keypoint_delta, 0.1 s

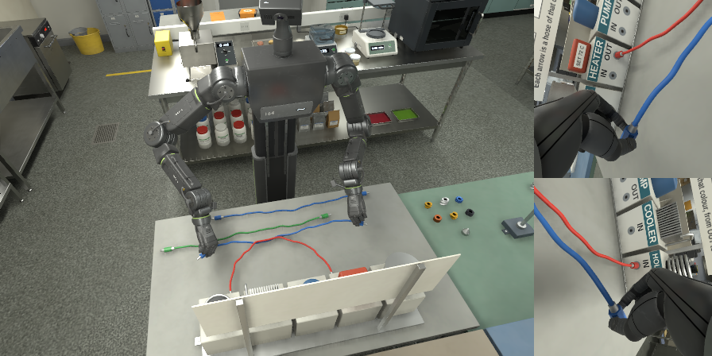R -244 990 583, -36 90 -25, 67 6 -74, 6, tips 13 26 104, 13 50 105, 6 38 53, -9 35 48, -18 34 43. L 321 993 711, 42 90 -10, 25 -1 97, 4, tips 12 -28 104, 13 -52 105, 6 -38 53, -8 -36 48, -18 -35 43. Base. Camera 1932, -2 72 69, 100 3 0

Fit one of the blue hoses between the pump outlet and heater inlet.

R546469503521508498521510516t503524490i505478489m500500500r500500500l500500500 L518473497479508478471508491t503476490i505524489m500500500r500501501l500500500 B500500500
